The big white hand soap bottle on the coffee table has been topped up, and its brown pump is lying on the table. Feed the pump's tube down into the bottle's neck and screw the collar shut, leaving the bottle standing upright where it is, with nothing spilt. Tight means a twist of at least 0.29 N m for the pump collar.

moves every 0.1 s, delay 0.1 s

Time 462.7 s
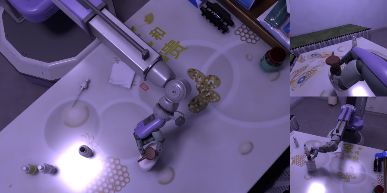C575 R501769278505569428400500493008t518526621i518566623m507532570r492528565l483531556e508739336

R503506498501521500500
R501506498501515500500
R500506498
hold
hold
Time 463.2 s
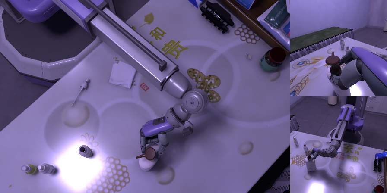C575 R501769278490569428401500515008t518526621i518566623m507532570r492528565l483531556e516739330

R500503499t500517495i501482496
R500501500500500500500t499500500i500501500r500500499
R500500500t500499500r500500501
R500499500r499500500
Rt500499500i500500499r500500499
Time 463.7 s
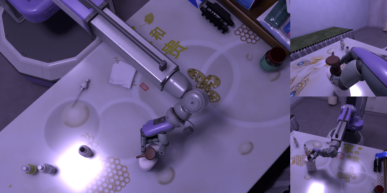C575 R501769278490569428401500515011t518524622i518569623m507532570r492528565l483531556e516738330

R499499500i500500499r500500499
R499499500t500495500i500504500m500500501r501500500
R499498500500499500500t499494500i499508500m500501508r500501506l500501505
R498498501500494500500t498495500i498508500m500501511l500499507
R497498502500487500500t498498500i498504500m500502511l499501507
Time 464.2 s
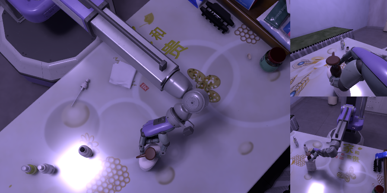C575 R501769278490569428401500513019t518519622i517575623m507532574r492529568l483531559e516738330

R495498505500477500500m499503509r499502506
R493498507500469500500m499503507r499502506l500500505
R490498509500464500500t499500500m500501503l501500505
R488498508500463500500m500501503r500501503l500501506
R486498506500463500500
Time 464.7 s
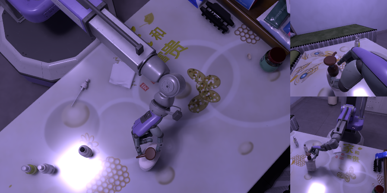C575 R500768281522570432405500469023t516518622i516577623m506535585r491531577l483531567e499738342

R484498503500463499500r500500501l500501502
R483498501500463499500l500501501
R482498498500463499500l500501501
R484499494500463500500
R486499490500463500500
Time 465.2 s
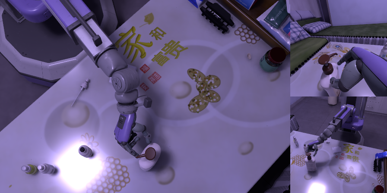C575 R493768282560570461446500416023t515518622i516577623m506536587r491531578l482532570e462738347

R490498486500463499500
R493497484500463499500
R498497483499463499500
R503498483499462499500
R507498485500462499500
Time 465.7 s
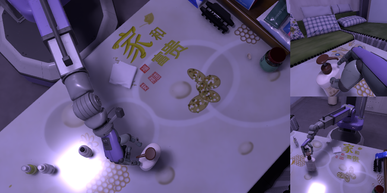C575 R491768277571570503504500400023t515518622i516577623m506536587r491531579l482533570e443738326

R510497487500462499500
R512497490500464499500
R514498494500467499500
R514498500500477499500
R513498505501488499500
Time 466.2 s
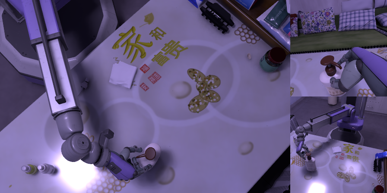C575 R497768274559570539555500417023t515518622i516577623m506536587r491531579l482533570e442737300

R510499507
R507499505
R504499503
hold
hold
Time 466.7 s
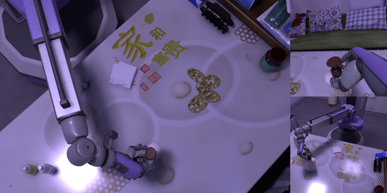C575 R500768276558569542558500419023t515518622i516577623m506536587r491531579l482533570e445737300

hold
Rt500503500i500497500
Rt500506500i500493500
Rt500509501i500490500
Rt500510500i500489499
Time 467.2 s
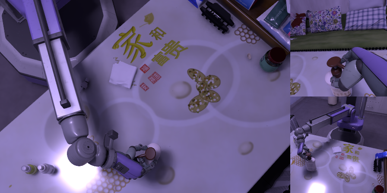C575 R500768276558569542558500419015t515523622i516571623m506536587r491531579l482533570e445737300

Rt500510500i501489499
Rt500505498i500493499m500500499r500500499
Rt502518493i503480495m500499497r500499496l501499497
Rt503530486i505468489m500498496l501499496
R499501500t504533485i506465487m500498496r500499496l502499496
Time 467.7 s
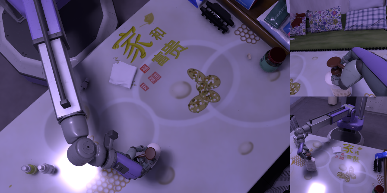C575 R500768276558569542558500419010t515525622i516567623m506535585r491531576l482532568e445737300

R499504501t504534485m500498496r500499496l502500496
R499506501499503500500m500498496r500499496l502500496
R499507501500507500500i505465487m500499496r500499496l501499496
R499508502500513500500t502532486m500499496r500499496l500499496
R499507503500520501500m501499496r500499496l500499496
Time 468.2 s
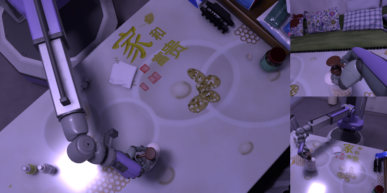C575 R500769276563569536551500414008t518526622i517567623m506533579r492529571l484531562e444739304

R499507504500525501500m501499496r500499496
R500507504500526501500m500499496r500499496l501500497
R500507504501527501500m500499496r500500496
R500507504501527501500
R500507504500527501500
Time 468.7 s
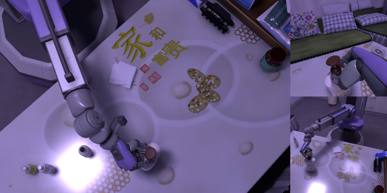C575 R500769277572569507510500400008t518526621i517567623m507531574r492528566l484530557e449739323

R501507504500527501500t501532486m500500497r500500497l500501500
R502507504500527501500
R502507504501527501500
R502507504501526501500
R502507503501527501500
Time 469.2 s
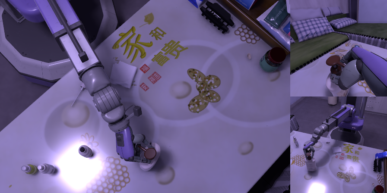C575 R500769277569569478470500405008t518527621i517567623m507532573r492528565l483531556e457739336

R503507503501527501500
R503507503501528501500
R503507502501528501500
R503507502501527501500
R503506501501527500500
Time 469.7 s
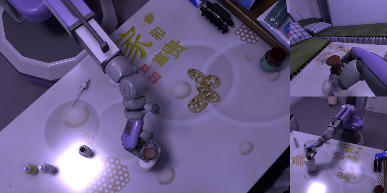C575 R500769278553569451432500427007t518527621i517567623m507532572r492528565l483531556e473739344

R503506501501527500500
R504506501501528500500
R504506501501528500500
R504506501501528500500
R504506500502527500500
